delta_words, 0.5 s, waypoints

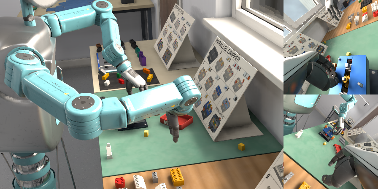R 61 639 1056, 0 100 0, -13 0 99, 18, tips 15 24 124, 15 70 126, 6 43 74. L -57 685 1394, 4 100 -1, -85 4 53, 18, tips 17 -31 124, 23 -63 125, 6 -64 125. Base. Camera 773, -3 42 91, 100 6 0

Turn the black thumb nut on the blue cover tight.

R right 0 close 1t500500500i500500500m500500500 L left 1 down 1 away 1 tipnear 1 cw 26 close 15t499483495i499508497m500509496 B500500500
